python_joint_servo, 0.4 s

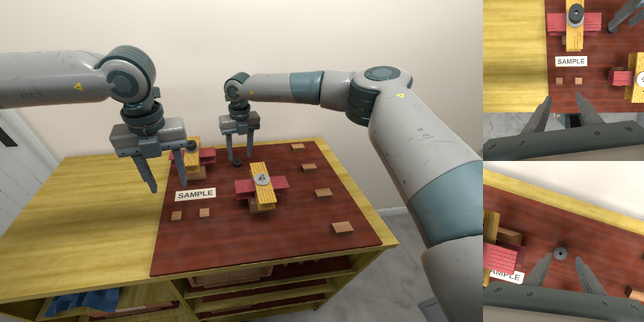R joints 97 17 -104 75 -81 80 -132, 703 -78 69, 0 0 -100, 15 -99 0, 60. L joints 106 35 -91 122 -75 90 -85, 480 124 190, 0 1 -100, 13 -99 -1, 59. Torso joints 697. Base. Camera 140 -10 558, 73 -10 -67, -13 -99 0
right.servo_j([1.687, 0.303, -1.812, 1.310, -1.410, 1.403, -2.311])
right.gripper.move(0.060)
left.servo_j([1.852, 0.606, -1.590, 2.136, -1.310, 1.572, -1.479])
left.gripper.move(0.059)
torso.move(0.697)
base.move(0.000, 0.000, 0.000)

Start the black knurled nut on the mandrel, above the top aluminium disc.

right.servo_j([1.679, 0.276, -1.810, 1.276, -1.410, 1.401, -2.313])
